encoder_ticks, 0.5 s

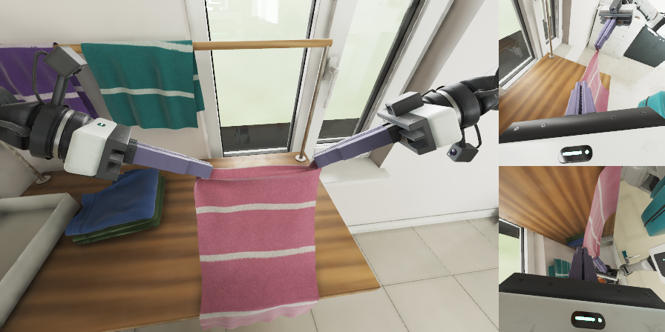R joints 77 68 -62 110 -49 67 -26, 426 -136 240, 6 83 -56, -91 27 31, 2. L joints 104 72 -90 130 -61 43 1, 398 82 239, 25 -79 -56, -82 -48 32, 3. Torso joints 271. Base. Head 0 42. Camera 154 0 466, 74 0 -67, 0 -100 0
2929,2823,1345,3300,1491,2806,1753,2,3229,2868,1019,3524,1354,2537,2062,3,271,0,0,2048,2048,2526

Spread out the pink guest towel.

2921,2735,1276,3205,1379,2751,1884,0,3206,2794,925,3429,1243,2471,2206,2,269,0,0,2048,2047,2526
